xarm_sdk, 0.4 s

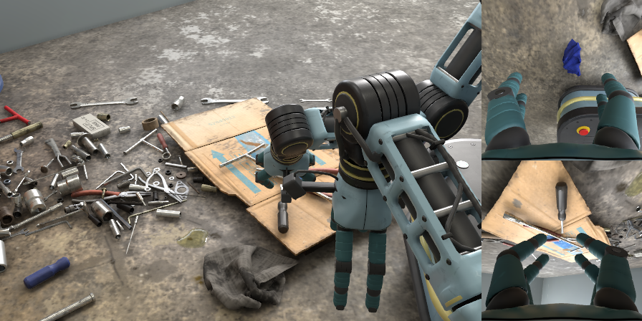R 457 -165 168, 3 -55 -84, 100 6 0, 42, tips 19 -29 131, 19 29 131, -19 29 131, -19 -29 131. L 360 201 321, 0 0 -100, 0 -100 0, 112, tips 19 66 131, 19 -66 131, -19 -66 131, -19 66 131. Camera 441 682 813, 10 -81 -58, -99 -11 -2
right.set_servo_cartesian([456.5, -165.4, 168.4, -179.8, 33.2, 93.4])
right.set_gripper_position(319)
right.move_thumb(18.6, -29.1, 130.8)
right.move_index(18.6, 29.0, 131.2)
right.move_middle(-18.6, 29.0, 131.2)
right.move_ring(-18.6, -29.0, 131.3)
left.set_servo_cartesian([359.8, 200.8, 321.1, -180.0, 0.1, 0.0])
left.set_gripper_position(850)
left.move_thumb(18.6, 66.1, 131.1)
left.move_index(18.6, -66.0, 131.1)
left.move_middle(-18.6, -66.0, 131.1)
left.move_ring(-18.6, 66.1, 131.0)

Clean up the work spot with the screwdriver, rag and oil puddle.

right.set_servo_cartesian([455.8, -165.5, 161.6, -179.8, 33.2, 93.4])
right.set_gripper_position(324)
right.move_thumb(18.6, -29.3, 130.9)
right.move_index(18.6, 29.4, 131.4)
right.move_middle(-18.6, 29.4, 131.4)
right.move_ring(-18.6, -29.3, 131.4)
left.set_servo_cartesian([359.7, 201.0, 314.0, -179.9, 0.1, 0.0])
